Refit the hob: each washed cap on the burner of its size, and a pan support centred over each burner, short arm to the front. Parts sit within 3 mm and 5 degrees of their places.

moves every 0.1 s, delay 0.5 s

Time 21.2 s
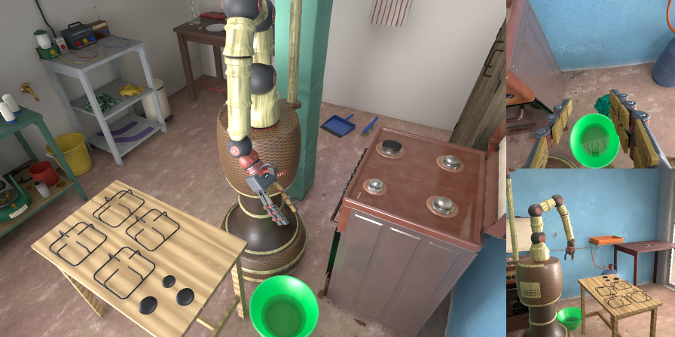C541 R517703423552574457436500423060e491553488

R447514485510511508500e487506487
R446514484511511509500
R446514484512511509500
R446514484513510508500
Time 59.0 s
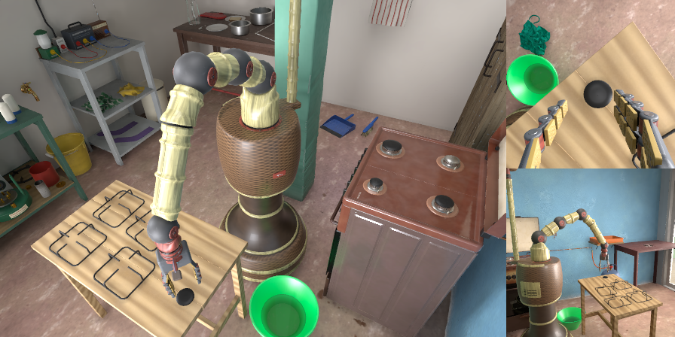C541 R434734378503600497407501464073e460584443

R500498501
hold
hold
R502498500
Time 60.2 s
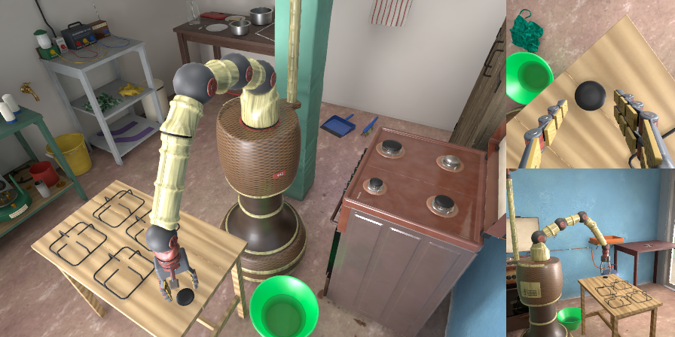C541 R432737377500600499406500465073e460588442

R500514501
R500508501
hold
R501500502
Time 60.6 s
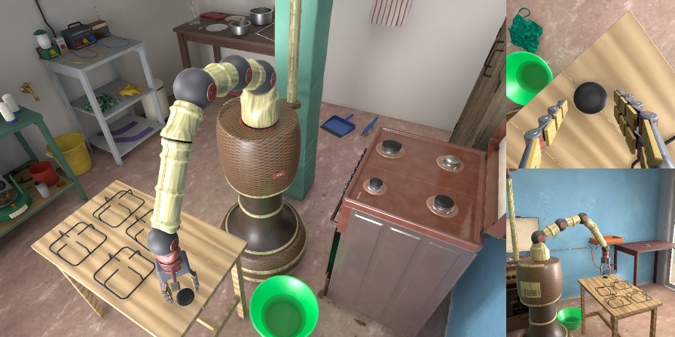C541 R432744377500600499406500465074e459593440

hold
R501499501500500500483
hold
hold
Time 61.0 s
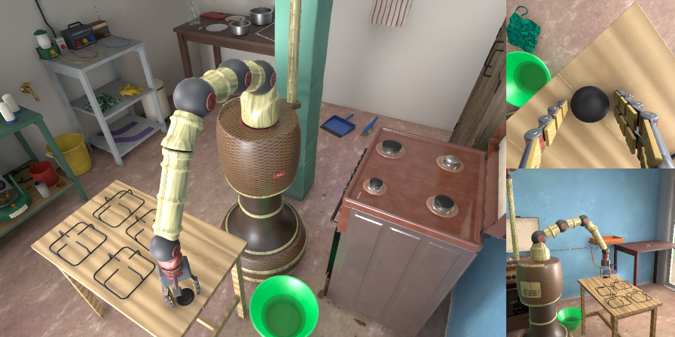C541 R432749377500600499406500465073e458597439

hold
hold
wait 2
R500500502
hold
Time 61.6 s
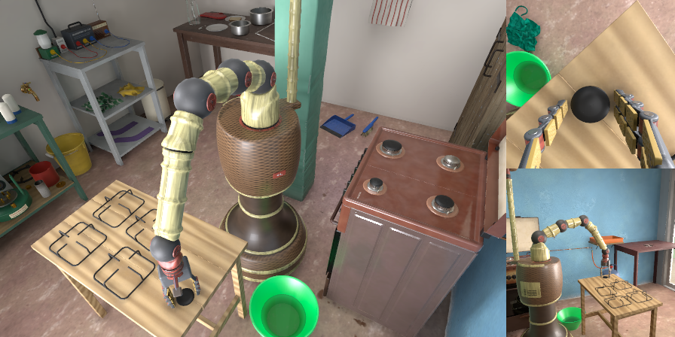C541 R432749377500600499406500465073e458597439

hold
R500491502
R500482502
R501469501499499500500
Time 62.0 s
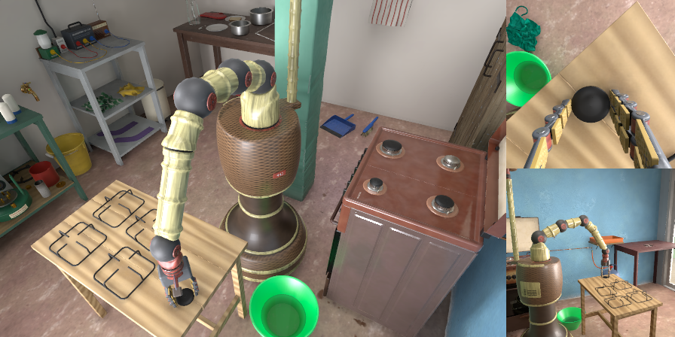C541 R432748377500600499406500465060e458597439

R503462502498499499500
R510464505497498499500
R516471508496498498500
R518482509496498498500
R514489506497498498500
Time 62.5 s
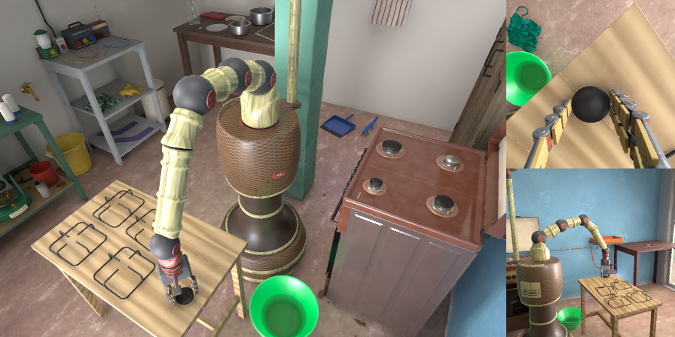C541 R432746377500600499406500465060e459594440

R508496504
hold
hold
hold
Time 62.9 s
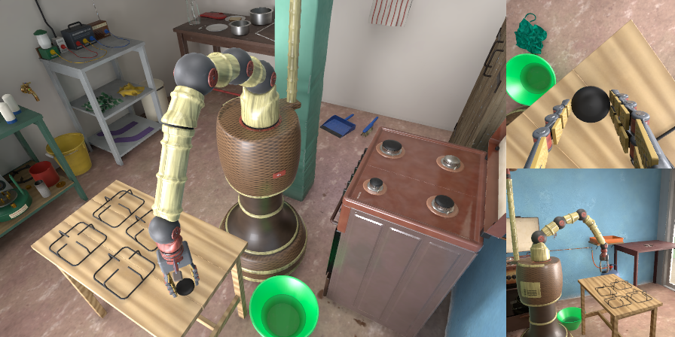C541 R435733379501600495407499463060e461581444

hold
hold
R501497502
hold
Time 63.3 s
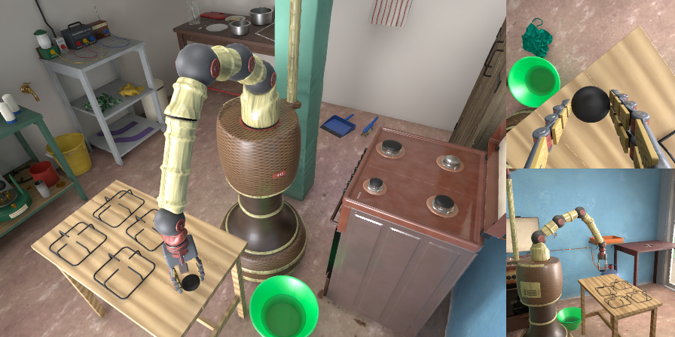C541 R439730380503600492408500461060e462578446

R501498502
hold
hold
hold
R512494506497499499500
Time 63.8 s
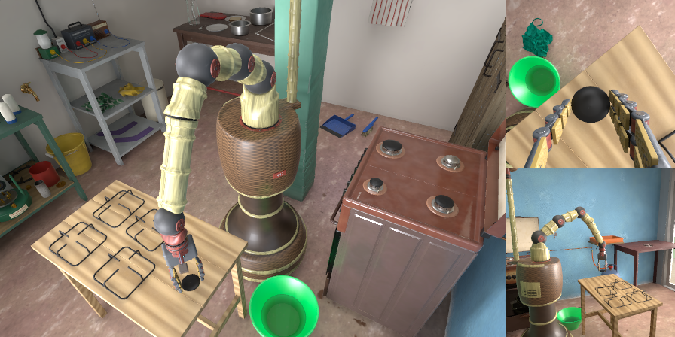C541 R439730381503600492408500462060e462578446

R526490512494497497500
R539485518491495496500
R546483521490494495500
R547483522489493494500
R545484521490493493500
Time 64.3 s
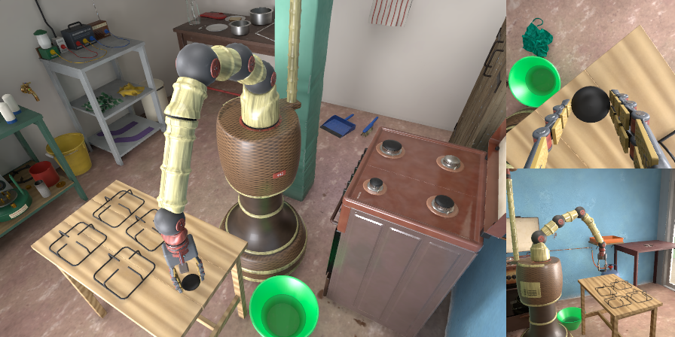C541 R440730381503600492408500461060e462578446

R544484520490493493500
R546484521489492492500
R550483523489491491500e515491524
R552482523489490491500
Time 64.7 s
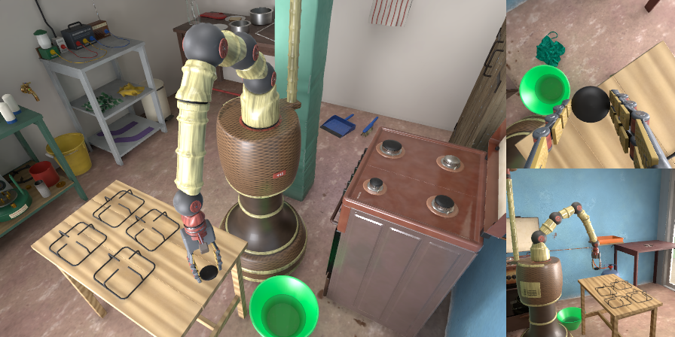C541 R456725388509597479411499455060e468568451

R553482523489489491500
R553481523489489490500
R553481524490489490500
R552481523492488490500
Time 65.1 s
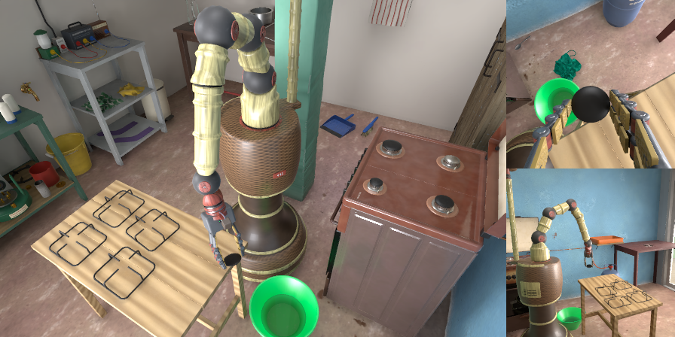C541 R475719396521592466416499446060e475561462

R552482524494487492500
R552482524496487494500
R553482525498487496500
R553481524499487498500
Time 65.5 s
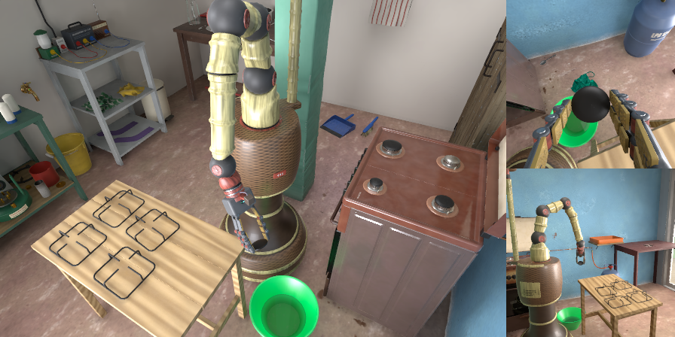C541 R497712405537583457425499434060e482558473

R552481525499486499500
R552481525500486499500
R552482524500485498500
R552483524500485498500
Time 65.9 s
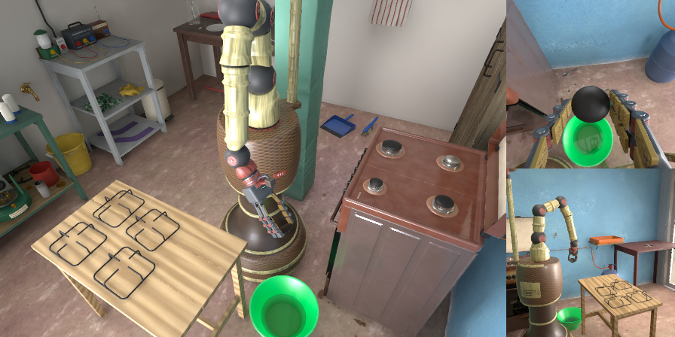C541 R519705415551576459437500422060e489555479

R552486525500485499500
R552488525500486499500
R553492526501486499500
R553495526501485499500
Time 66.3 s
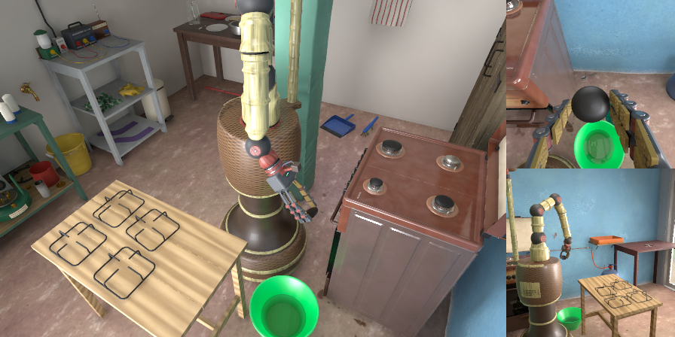C541 R541698425558575468453499412060e500549485

R553496525500485499500
R553495525500486498500
R553495525500487498500
R552495525500487499500
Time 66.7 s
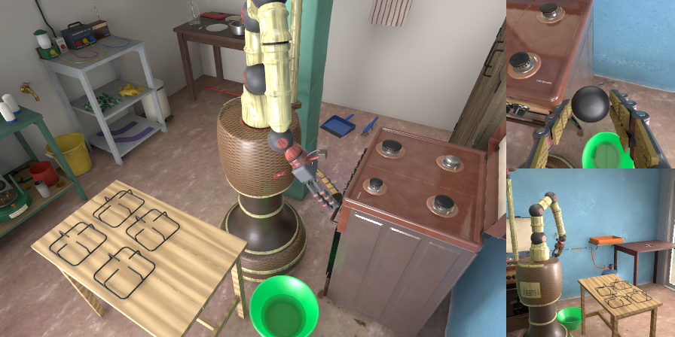C541 R563694435563575481472499404060e509546489

R552495525500487500500
R553495525500488501500
R552495524500488503500
R552495524500489506500
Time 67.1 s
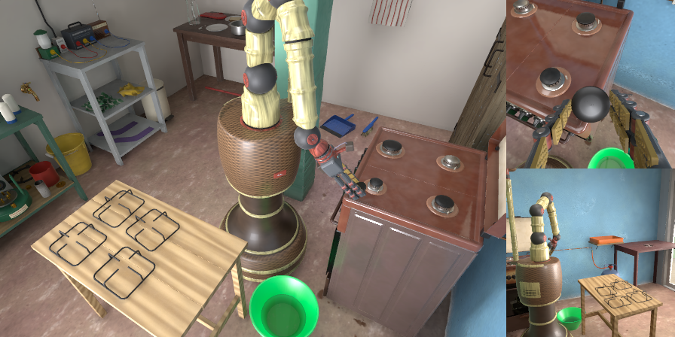C541 R588693446566575496494500400060e523546491

R552495524499489509500
R552496525497490511500
R551495524496490512500
R551495523496491513500
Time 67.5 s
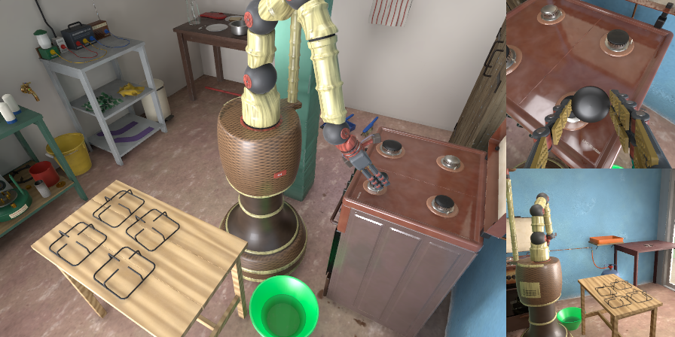C541 R608692455564577505509499400060e532546492

R550495523496492513500
R550496523495492512500
R550496523495493512500
R549495523494493512500
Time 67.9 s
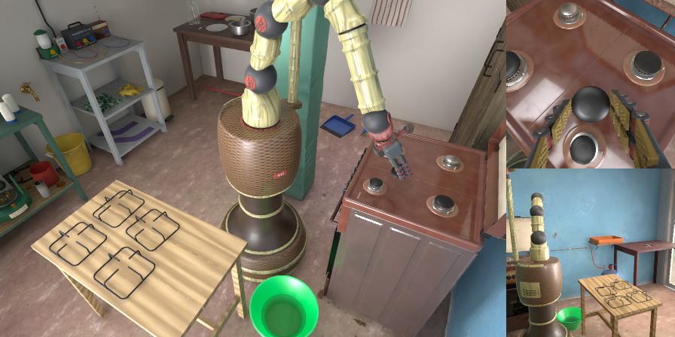C541 R630691465550585513524500403060e547545495

R550495523494494512500
R550495523494494511500
R548497522494494510500
R543498520494495509500
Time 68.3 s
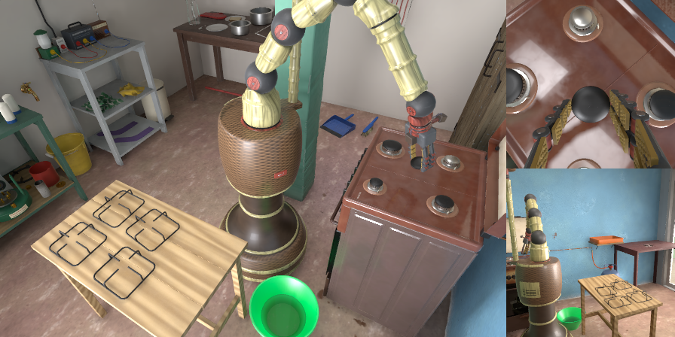C541 R652690475531594512536500407060e564547501

R534501516495497507500
R523504511496497505500
R512505506
R504501503
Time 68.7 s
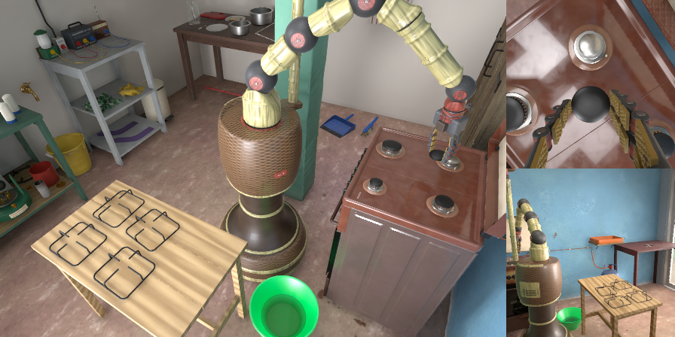C541 R674689485512599507545500411060e581557508

R499499501500500500500
hold
hold
R499498501
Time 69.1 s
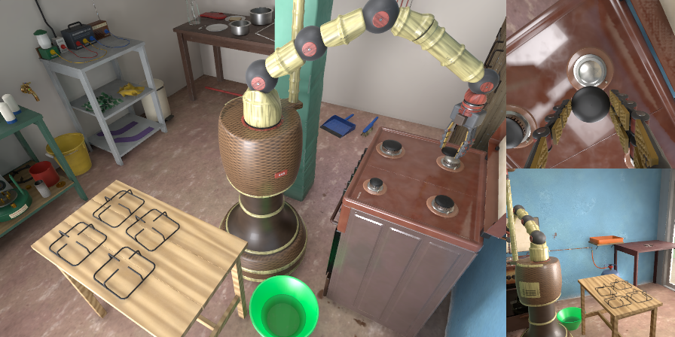C541 R688691491501600500550500413060e594571513

hold
hold
R497497500
R496497500
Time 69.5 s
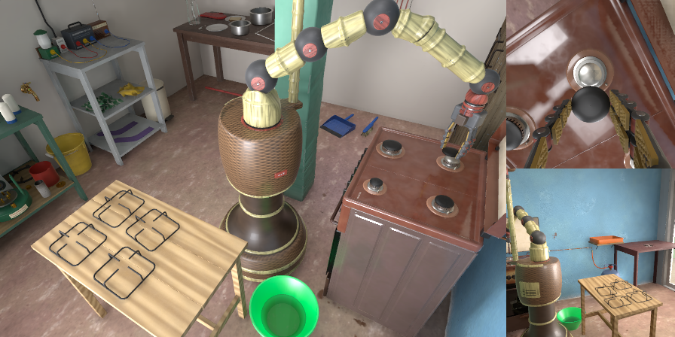C541 R688692491501600500550500413060e596573513

hold
hold
hold
R506504504
R513510509
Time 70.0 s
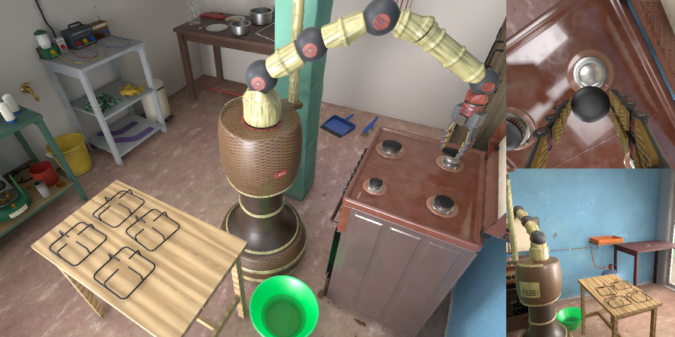C541 R688692491501600500550500413060e596573514

R518517512500500501500
R519519512
R514520509
R506517505
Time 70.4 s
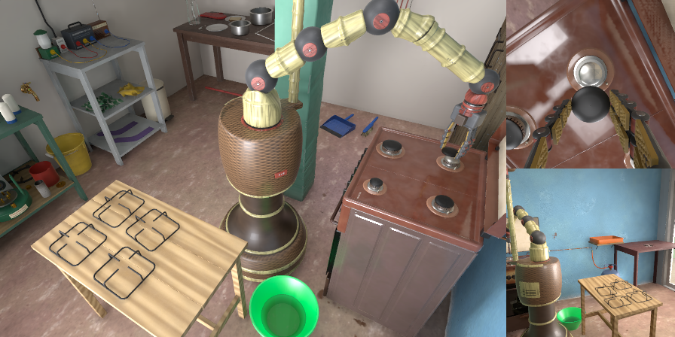C541 R688691491501600500550500413060e595573513

R500511501
R498506500
R498502500
hold
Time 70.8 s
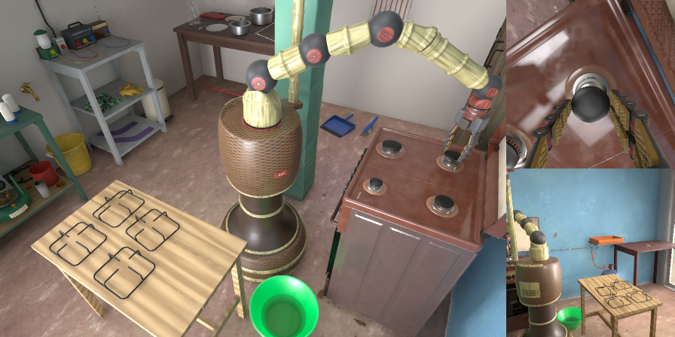C541 R696700496499600500550501413060e601583515

hold
R499500501500500500513
hold
hold
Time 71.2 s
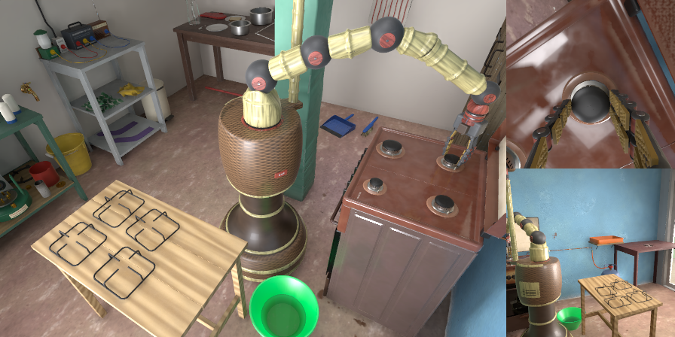C541 R697705496500600500550500413060e603588515

hold
hold
R498496500
R497490500
R498481500
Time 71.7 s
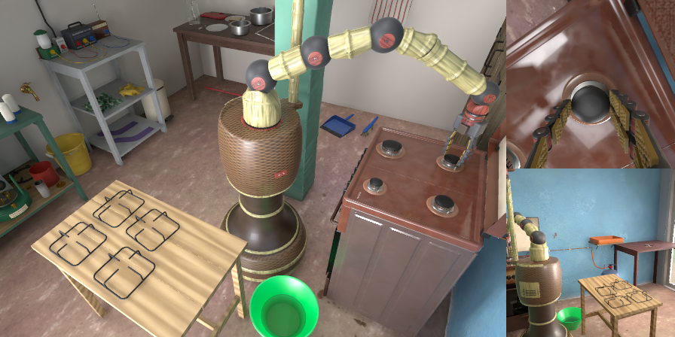C541 R697705496500600500550500413061e604588515

R494470499500498500500
R486463496500497500500
R473467490500495499500
R459482483500493498500
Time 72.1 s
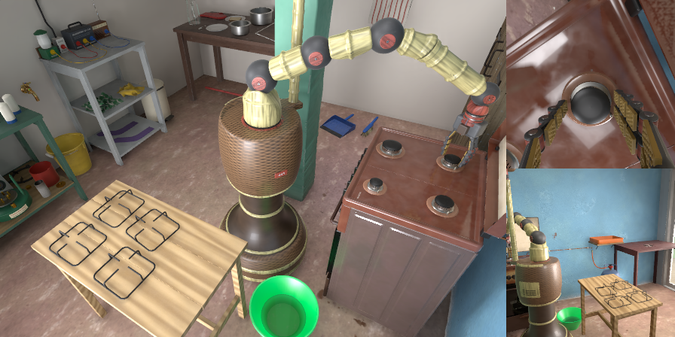C541 R697705496500600500550500413073e604588515

R449495479499492497500
R446499478499492496500
R447499479498492495500
R447499478497492494500
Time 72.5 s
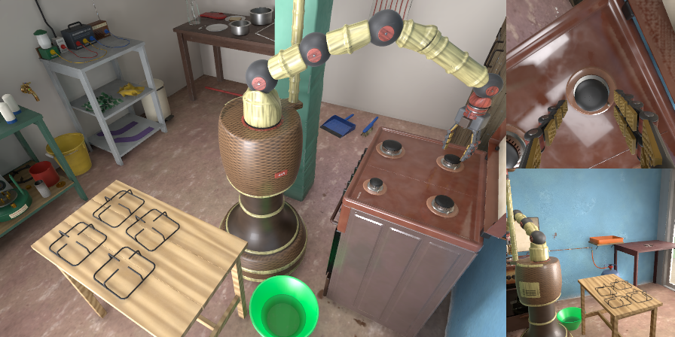C541 R694693495501600500553500415073e597575515

R450499479496493494500
R454499482496494495500
R462499486496495496500
R473499489497496497500
